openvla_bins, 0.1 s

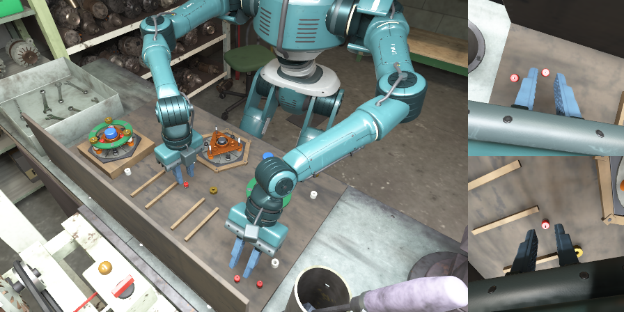R -130 51 778, 0 70 71, 73 -49 48, 25. L 15 226 606, -29 90 33, -82 -41 41, 24. Base. Camera 650, 0 -70 -71

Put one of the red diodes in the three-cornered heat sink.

128 128 128 128 128 128 58 128 128 128 128 128 128 56 128 128 128
